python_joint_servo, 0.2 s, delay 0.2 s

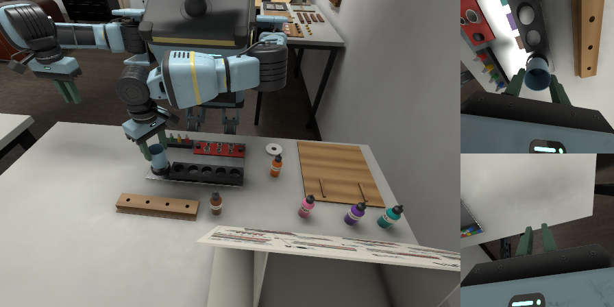R joints 128 76 -76 126 -74 107 -125, 373 -355 169, 1 0 -100, -5 -100 0, 19. L joints 129 1 -97 80 -79 86 -42, 489 -69 87, 1 0 -100, 87 -50 1, 49. Torso joints 383. Base. Camera 925 183 543, -70 -5 -71, -10 100 2
right.servo_j([2.236, 1.335, -1.322, 2.205, -1.293, 1.867, -2.173])
right.gripper.move(0.019)
left.servo_j([2.259, 0.009, -1.685, 1.392, -1.374, 1.494, -0.727])
left.gripper.move(0.049)
torso.move(0.383)
base.move(0.000, 0.000, 0.000)

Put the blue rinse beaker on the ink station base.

left.servo_j([2.244, 0.007, -1.695, 1.397, -1.387, 1.479, -0.723])
left.gripper.move(0.039)
